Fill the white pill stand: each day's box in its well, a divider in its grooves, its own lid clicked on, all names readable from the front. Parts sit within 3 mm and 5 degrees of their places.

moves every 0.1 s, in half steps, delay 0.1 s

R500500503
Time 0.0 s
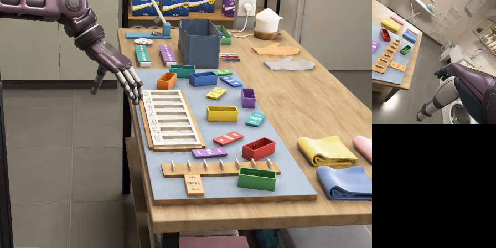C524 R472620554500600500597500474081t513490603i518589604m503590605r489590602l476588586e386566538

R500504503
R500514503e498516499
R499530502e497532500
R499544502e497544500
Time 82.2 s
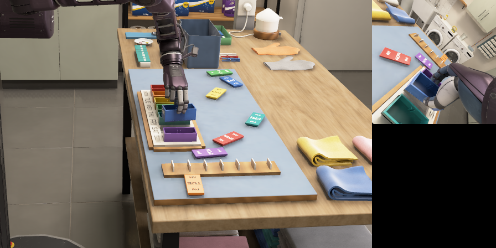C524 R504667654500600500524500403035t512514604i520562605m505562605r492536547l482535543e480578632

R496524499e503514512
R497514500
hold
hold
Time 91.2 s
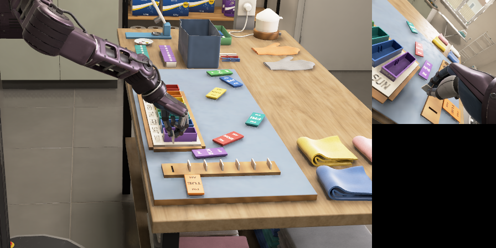C524 R501668617500600500599500516000t513533605i520546605m506546605r492534550l482534545e435593571

R488498623
R488500623
R488500623500498500500
R486500622e580520577
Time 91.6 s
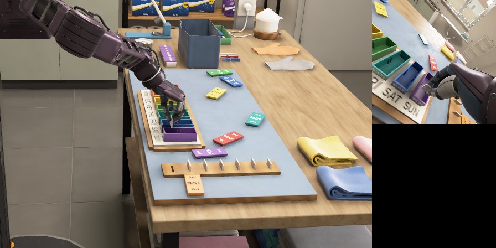C524 R499668642500600500599500516000t513533605i520546605m506546605r492534550l482534545e451596581

R487498620e581512593
R486500619e576508602
R487498620e567512605
R486500619e559504614
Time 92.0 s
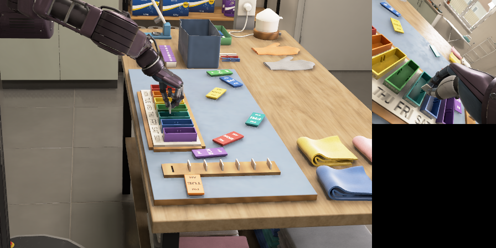C524 R497668666500600500599500517000t513533605i520546605m506546605r492534550l482534545e468599599

R485498621e555484624
R486498619e547462638
R486498619e533456642
R487498620e518458646
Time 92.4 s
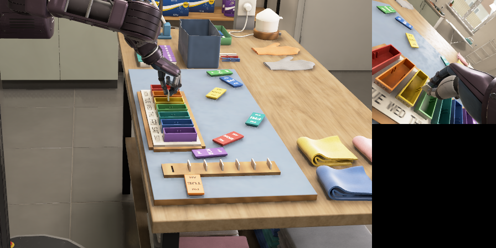C524 R495668690500600500599500517000t513533605i520546605m506546605r492534550l482534545e479597624

R487500618e503480630
R486500612500498500500e493502610
R489504589e490512580
R490510560
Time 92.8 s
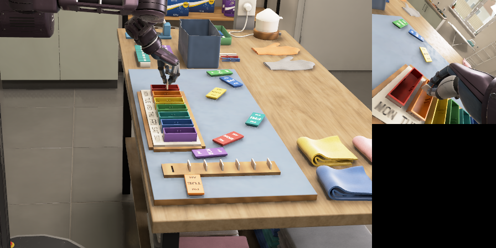C524 R493668714500600500599500517000t513533605i520546605m506546605r492534550l482534545e481592651

R496504529
Rt500507497r499501499
hold
hold
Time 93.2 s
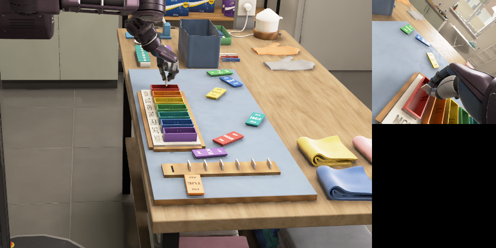C524 R492670722500600500598500518000t513533605i520546605m506546605r492535550l482534545e480594658

hold
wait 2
R498500499
hold
hold
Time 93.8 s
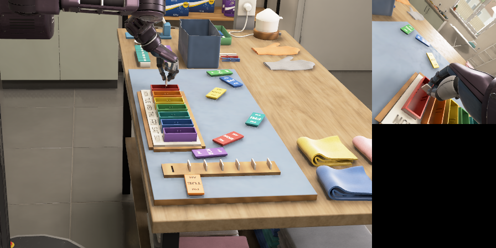C524 R492670722500600500598500518000t513533605i520546605m505546605r491535550l482534545e480594658

hold
R494502501500498500500
R493506502500496500500
R493508502500496500500
R496510502
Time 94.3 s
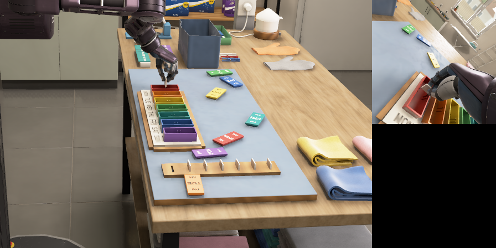C524 R491671722500600500598500520000t513533605i520546605m505546605r491535550l482534545e480595658

R497514500
R499518502
R497522500
R497524500
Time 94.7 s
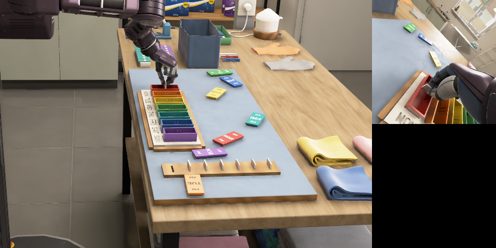C524 R491674722500600500598500520000t513533605i520546605m505546605r491535550l482534545e480597658

R497524500
R499522502
R499518502
R499512502e497506508
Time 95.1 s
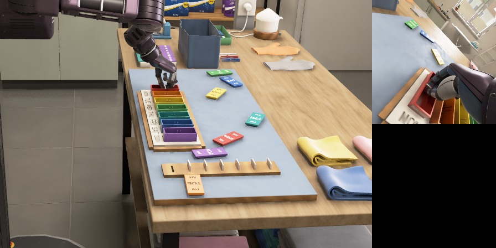C524 R491679722500600500598500520000t513533605i520546605m505546605r491535550l482534545e479602659

R497506500e498500506
R497502500
hold
hold
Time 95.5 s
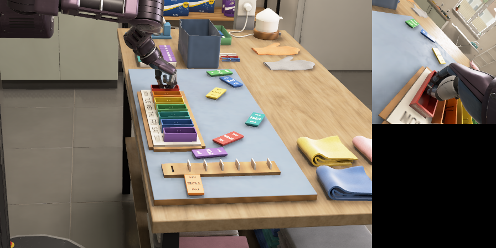C524 R491680722500600500598500520000t513533605i520546605m505546605r491535550l482534545e479601660

Rt500506498i500498499m500497499
Rt500502500i500499500m500499500
Rt500499500i500501500m500501500
Rt500497500i500503500m500503500
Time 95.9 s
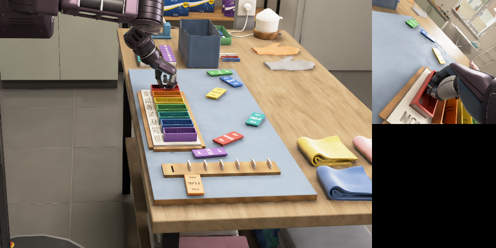C524 R491680722500600500598500520001t513532605i520547605m506546605r491535550l482534545e479601660

Rt500496500i500504500m500504500
hold
Rt500498500m500502500r500500502l500500501
Rr500499504
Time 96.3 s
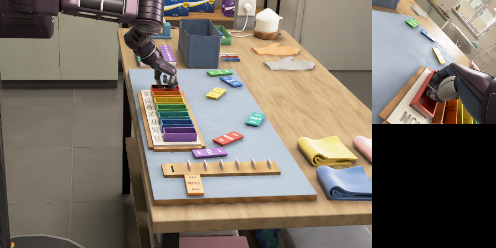C524 R491680722500600500598500520009t513529605i520550605m506550605r491535550l482534545e479602660

R499496502l500500501
R499486502r500499503l500500501
R497472500r500500502l500500501
R497460500l500500501
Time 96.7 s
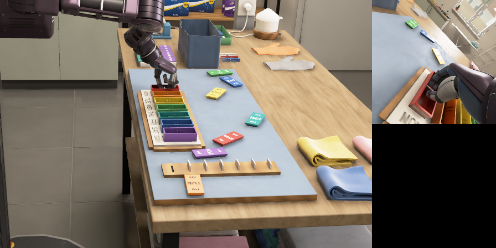C524 R491677722500600500598500520010t513528605i520551605m506550605r491534554l481534547e479600659

R500456497t500498500i500502500m500502500r500500501l500500501
R502466484l500500501
R505482464t500498500l500500501e508474469
R510494433
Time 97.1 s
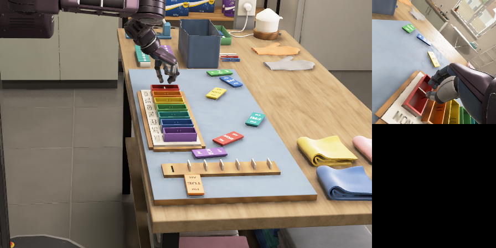C524 R492671720500600500598500520013t513527605i520552605m506552605r491534555l481534548e480596657

R515498406l501500501
R519500392
R520500390e498482399
R520500390500502500500e491478398
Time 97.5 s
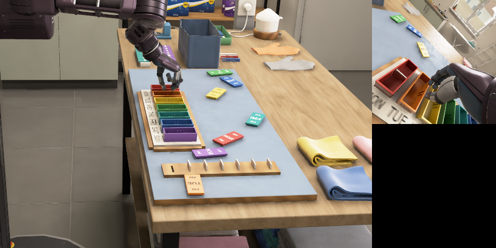C524 R495671701500600500598500520014t513526605i520553605m506552605r491534555l482534549e482593641

R518500389l500499501e483484392
R517500390
R518500389497502500500
R520500390
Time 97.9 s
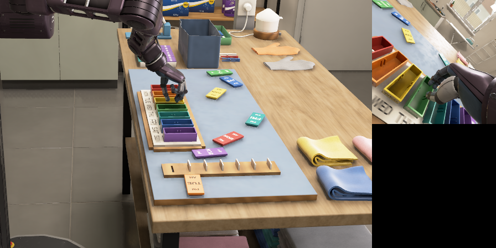C524 R499671678500600501598500519014t513526605i520553605m506552605r491534555l482533550e478590619

R520498390
R520498390
R518500389
R520500390500502500500
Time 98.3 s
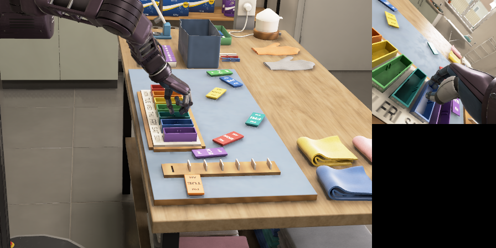C524 R503671655500600500598500518014t513526605i520553605m506552605r491534555l482533550e468588599

R520498390
R520498390
R518500389
R518500389498502499500
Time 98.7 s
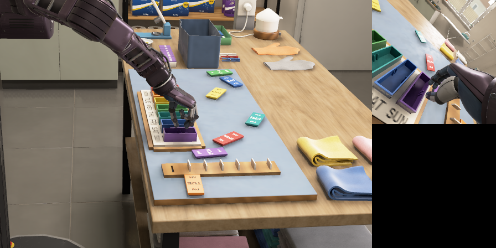C524 R507671632500600500598500518014t513526605i520553605m506552605r491534555l482533550e455587584

R520500390
R520506393
R519514397
R515520419
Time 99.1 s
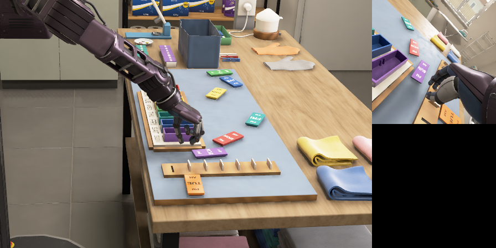C524 R511672609500600500599500517014t513526605i520553605m506552605r491534555l482533550e444587576

R511520446500502500500
R505512474
hold
hold
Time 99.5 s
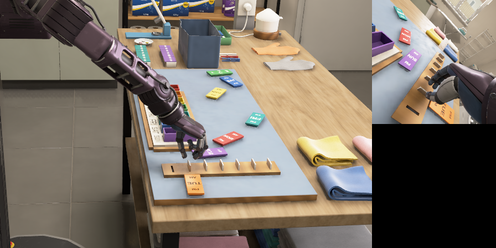C524 R513675599500600500599500516014t513526605i520553605m506552605r491534555l482533550e443588575

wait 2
R499500502
R498500503
hold
R498500503
hold
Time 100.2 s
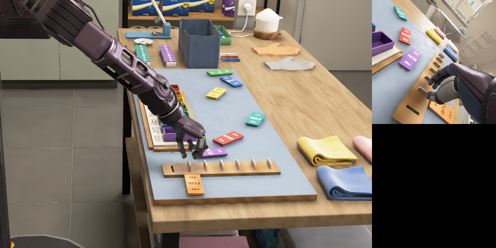C524 R513675599500600500599500516014t513526605i520553605m506552605r491534555l482533550e443588575

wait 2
R502508504
R502518507
R502522507
R500520503
